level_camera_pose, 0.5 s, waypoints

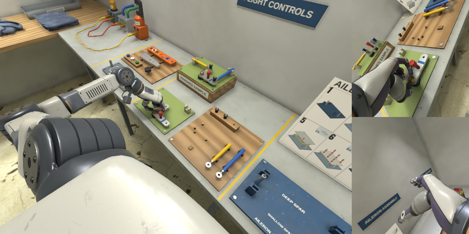R 603 76 -119, 58 26 77, 80 -36 -48, 96, tips 15 -12 123, 21 106 124, 4 106 125, -13 107 122, -28 104 102. L -96 577 515, 1 100 0, -99 1 -11, 7, tips 9 -32 107, 26 -62 108, 6 -45 70, -10 -42 62, -21 -41 56. Base. Head 49 50. Camera 605, 0 77 64, 100 0 0
R651519220558526577580464452096t500500500i500500500m500500500r500500500l500500500 L476644379501600500401501489007t500500500i500500500m500500500r500500500l500500500 B500500500 E500500

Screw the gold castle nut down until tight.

L476644379501600500401501489000t510493497i493508497
